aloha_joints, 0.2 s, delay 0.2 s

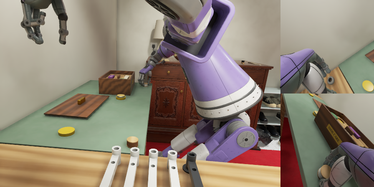R joints 114 117 -116 88 140 -53 -97, 225 -555 780, 0 0 -100, 77 64 0, 35, tips 15 22 125, 24 71 125, 6 71 126, -10 40 67. L joints 144 82 -83 127 84 -85 44, 441 298 1072, 0 0 -100, -100 2 0, 45, tips 15 -9 125, 21 -71 127, 4 -67 126, -10 -40 66. Torso joints 363. Base. Camera 170 769 1072, 6 -96 -27, -100 -8 4
[2.507, 1.432, -1.455, 2.216, 1.474, -1.476, 0.767, 0.47, 0.015, -0.009, 0.125, 0.021, -0.071, 0.127, 0.004, -0.067, 0.126, -0.010, -0.040, 0.066, 1.982, 2.040, -2.023, 1.543, 2.443, -0.928, -1.697, 0.36, 0.015, 0.022, 0.125, 0.024, 0.071, 0.125, 0.006, 0.071, 0.126, -0.010, 0.040, 0.067, 0.363, 0.000, 0.000, 0.000]

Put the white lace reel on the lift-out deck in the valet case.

[2.507, 1.432, -1.455, 2.216, 1.474, -1.476, 0.767, 0.46, 0.015, -0.009, 0.124, 0.021, -0.071, 0.127, 0.004, -0.067, 0.126, -0.010, -0.040, 0.066, 1.981, 2.041, -2.022, 1.545, 2.443, -0.925, -1.693, 0.14, 0.016, 0.031, 0.123, 0.023, 0.066, 0.125, 0.006, 0.066, 0.124, -0.010, 0.040, 0.064, 0.363, 0.000, 0.000, 0.000]
